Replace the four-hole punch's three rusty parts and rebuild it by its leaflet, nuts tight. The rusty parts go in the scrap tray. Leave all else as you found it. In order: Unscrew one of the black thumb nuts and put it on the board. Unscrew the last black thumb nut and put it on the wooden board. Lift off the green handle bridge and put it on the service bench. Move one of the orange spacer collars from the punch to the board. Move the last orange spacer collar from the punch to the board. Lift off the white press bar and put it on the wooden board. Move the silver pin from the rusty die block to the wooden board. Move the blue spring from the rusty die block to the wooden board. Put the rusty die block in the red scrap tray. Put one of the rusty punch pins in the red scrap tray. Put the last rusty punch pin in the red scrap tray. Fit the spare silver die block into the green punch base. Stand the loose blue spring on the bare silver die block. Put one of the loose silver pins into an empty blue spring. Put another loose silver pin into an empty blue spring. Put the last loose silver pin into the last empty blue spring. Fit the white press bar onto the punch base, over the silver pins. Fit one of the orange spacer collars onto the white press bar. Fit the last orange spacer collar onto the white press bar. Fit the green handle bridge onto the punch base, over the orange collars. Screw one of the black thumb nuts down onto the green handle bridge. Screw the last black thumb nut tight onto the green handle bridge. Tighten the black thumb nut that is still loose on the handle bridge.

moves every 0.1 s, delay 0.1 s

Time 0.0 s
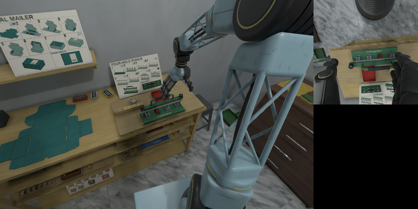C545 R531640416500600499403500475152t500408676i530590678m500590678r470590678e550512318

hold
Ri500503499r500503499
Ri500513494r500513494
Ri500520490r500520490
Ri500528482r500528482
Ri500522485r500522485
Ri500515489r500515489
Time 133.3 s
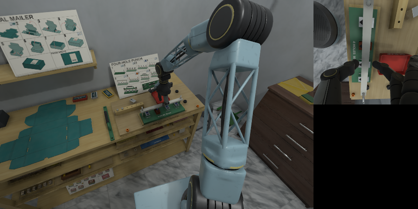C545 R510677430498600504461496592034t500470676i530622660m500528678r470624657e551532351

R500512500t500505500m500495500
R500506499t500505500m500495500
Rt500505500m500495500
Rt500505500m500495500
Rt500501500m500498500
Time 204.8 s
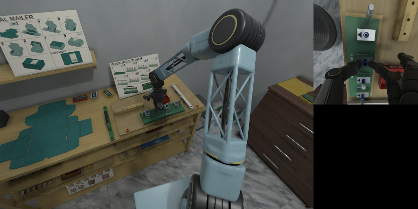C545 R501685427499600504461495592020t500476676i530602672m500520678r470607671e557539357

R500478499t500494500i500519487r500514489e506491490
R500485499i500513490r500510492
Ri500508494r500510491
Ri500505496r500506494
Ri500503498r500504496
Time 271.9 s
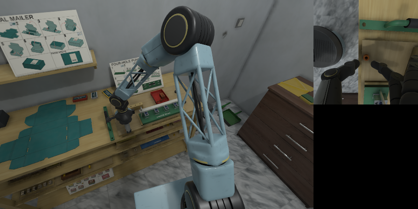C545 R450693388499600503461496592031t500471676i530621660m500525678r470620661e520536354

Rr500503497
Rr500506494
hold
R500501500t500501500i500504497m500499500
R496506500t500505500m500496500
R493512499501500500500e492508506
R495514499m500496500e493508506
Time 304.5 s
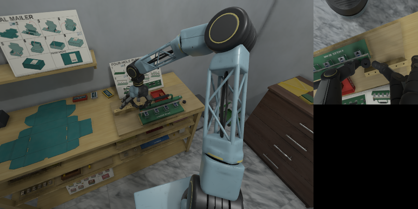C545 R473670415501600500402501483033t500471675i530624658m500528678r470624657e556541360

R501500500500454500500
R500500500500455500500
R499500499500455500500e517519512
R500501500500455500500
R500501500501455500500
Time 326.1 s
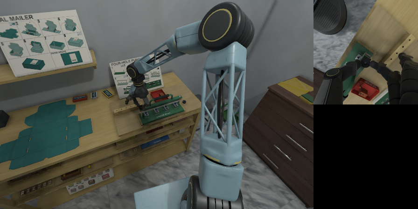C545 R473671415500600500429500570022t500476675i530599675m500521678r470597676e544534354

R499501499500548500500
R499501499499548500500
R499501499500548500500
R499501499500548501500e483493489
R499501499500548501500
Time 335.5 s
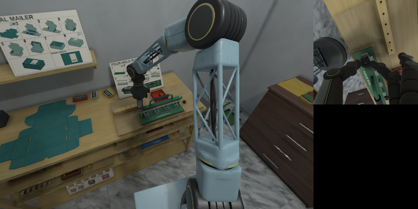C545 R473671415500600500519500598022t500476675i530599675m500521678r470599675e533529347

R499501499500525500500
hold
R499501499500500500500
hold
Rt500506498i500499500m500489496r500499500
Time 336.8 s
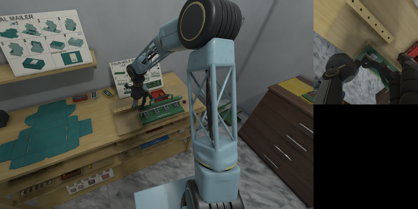C545 R473671415500600500549500587029t500473675i530599675m500525678r470600675e530528346

R500485500i500516490m500507500r500519487
R502477501i500516489m500503500r500515489
R508466504i500513490m500499500r500510492
R517462508500499500500r500507495
R532475515500495500500m500499500
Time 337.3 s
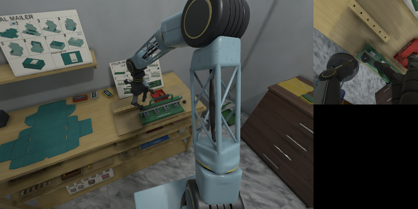C545 R475658416500600500548500588043t500466675i530621660m500532678r470621660e534523338

R543491522499490500500i500502498e525501503
R549500526499486500500e529505510
R550501525500484500500i500501499r500501499e528506510
R548500524500483500500e527507508
R549501525500482499500e526509509
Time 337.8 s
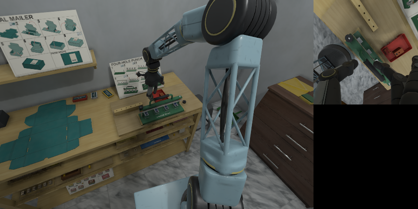C545 R499654428499600500527500596043t500466675i530624657m500532678r470623658e548525342

R549502525500482499500r500502498e527509509
R549501524500482500500
R549501524500482500500
R549501524501483500500
R548501525501483499500r500503497
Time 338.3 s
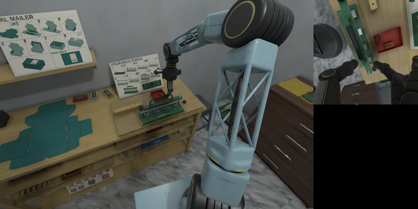C545 R526655441499600499492501600043t500466675i530624657m500532678r470623659e563531346

R549501525501482499500e528516510
R549503524500482499500e530518511
R547506523500483500500
R536520519500483500500
R524537513501485499500
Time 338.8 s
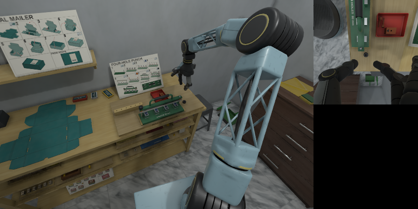C545 R552657454499600499459500591043t500466675i530624657m500532678r470622659e578541353

R512548506501492499500
R503552501
R499553500e505523518
R498549500
R499537499501500500500
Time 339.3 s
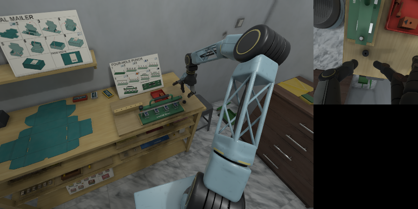C545 R557684456500600499450501586043t500466675i530624657m500532678r470622659e582554363

R499524499
R500511499
R500503500
hold
hold
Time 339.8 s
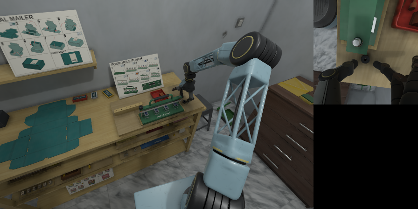C545 R557693456500600500449500586043t500466675i530624657m500532678r470622659e582557365

hold
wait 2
R499506498t500503500m500497500r500502498
R499512497t500504500m500495500
R499514498
R499511499t500504500m500496500r500503497
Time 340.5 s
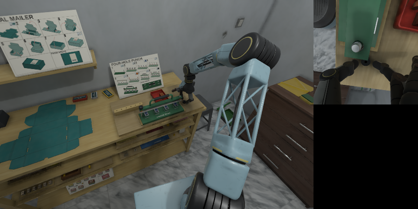C545 R556697455500600500449500586036t500469675i530624657m500528678r470621660e582558366

R500506500t500504500m500496500
Rm500496500
Rt500504500m500496500
Rm500496500
Rt500504500m500496500
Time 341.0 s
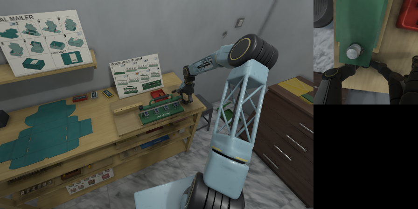C545 R557699455500600500449500586026t500474675i530624657m500523678r470621660e582559367

Rt500499501m500499500
R500498500t500504499i500497502m500491497r500502498
R500495500t500510497i500493506m500483494r500498501
R500488500t500514495i500493506m500479492r500494505
R499480499i500492506m500481492r500493505
R498468498t500515495i500492506m500480492r500495504
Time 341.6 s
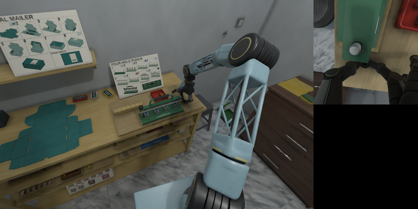C545 R556695456500600500449500586022t500475675i530618662m500520677r470615665e581556365

R497458497i500492506r500495503e500480484
R492458495500498500500i500492505r500494504
R488465492499495500500i500492505
R487475493499489500500i500492505r500494503
R490484494500485500500i500492505
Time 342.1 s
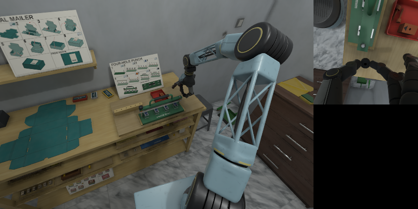C545 R552675453500600500444500583022t500475675i530606670m500520677r470607671e580546357

R493489495500483500500i500492504r500496502
R493490496499483500500r500494503
R493489496499483500500
R493489496500483500500i500497501r500495502
R492489495500483500500i500497501r500496502e506498495
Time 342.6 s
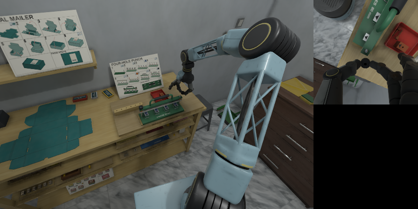C545 R548669450500600500421500561022t500475675i530597675m500520677r470599675e581544354

R493490495500483500500e507499496
R494494496500484500500e505500497
R493497496500485500500e504501499
R495502497500488500500
R498504499500493500500
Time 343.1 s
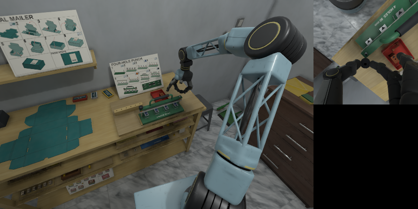C545 R544665448500600500406500534022t500475675i530595676m500520677r470596676e584544353

R500504500499497500500
hold
R500500500500500500500
hold
hold
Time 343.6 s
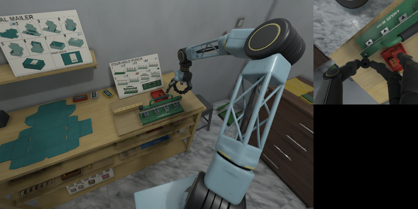C545 R544667448500600500404500529022t500475675i530595676m500520677r470596676e584545353

hold
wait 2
R500500498
R499501496
R498501495
R498501495
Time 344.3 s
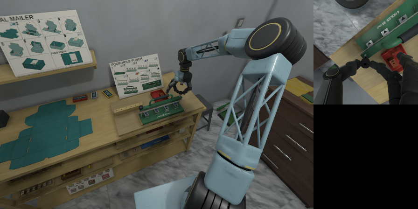C545 R544667447500600500404500529022t500475675i530595676m500520677r470596676e584544353

R498501495
R498501494
R499502495
hold
R500502499
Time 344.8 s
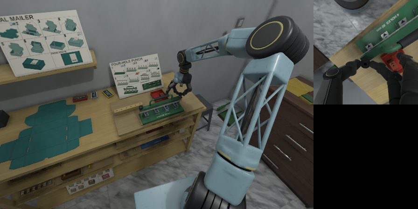C545 R543668444500600500404500530022t500475675i530595676m500520677r470596676e584543352

R499503500
R499505500
R500506500
R500505500
hold
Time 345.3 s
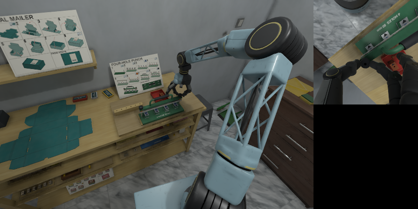C545 R543670444500600500404500530022t500475675i530595676m500520677r470596676e584544353

R500501500
hold
hold
hold
R500500499500507500500
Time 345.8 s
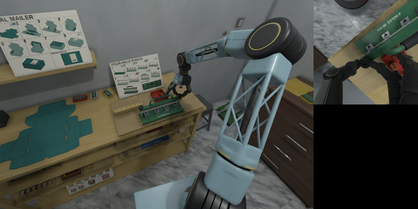C545 R543671444500600500404500530022t500475675i530595676m500520678r470596676e584544353

R501500499500517500500
R501500499500531500500
R500500499500542500500e484491498
R500500499500546500500
R500500499500547501500
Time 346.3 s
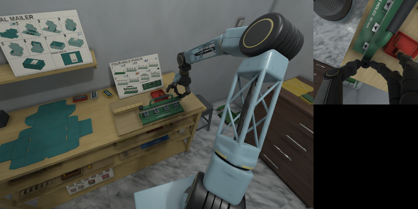C545 R543671444500600500439500579022t500476675i530595676m500521678r470596676e577540352

R500500499500547501500
R500500499500547500500
R500500499500547500500e480493499
R500500499500547500500
R500500499499547500500
